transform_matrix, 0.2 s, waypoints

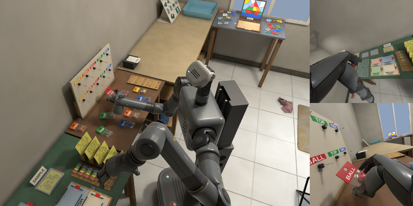R 527 -545 863, 52 -68 -51, -68 -70 24, 53, tips 17 10 124, 27 80 125, 6 80 125, -15 79 121. L 468 387 1354, 0 0 -100, -100 0 0, 96, tips 17 13 122, 29 -106 123, 6 -107 125, -18 -107 121. Base. Camera 414 777 2098, -11 -69 -71, -99 15 1
right matrix: 0.519 -0.677 0.522 0.527 -0.223 -0.697 -0.682 -0.545 0.825 0.238 -0.513 0.863; gripper: 0.053; thumb: 0.017 0.010 0.124; index: 0.027 0.080 0.125; middle: 0.006 0.080 0.125; ring: -0.015 0.079 0.121
left matrix: 0.001 -1.000 -0.001 0.468 -1.000 -0.001 0.000 0.387 0.000 0.001 -1.000 1.354; gripper: 0.096; thumb: 0.017 0.013 0.122; index: 0.029 -0.106 0.123; middle: 0.006 -0.107 0.125; ring: -0.018 -0.107 0.121
base: 0.000 0.000 0.000

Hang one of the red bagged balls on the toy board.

right matrix: 0.346 -0.659 0.668 0.531 -0.091 -0.732 -0.675 -0.549 0.934 0.173 -0.314 0.867; gripper: 0.039; thumb: 0.017 0.018 0.123; index: 0.027 0.076 0.124; middle: 0.006 0.077 0.124; ring: -0.015 0.078 0.121
left matrix: 0.001 -1.000 0.000 0.467 -1.000 -0.001 0.000 0.386 0.000 0.000 -1.000 1.355
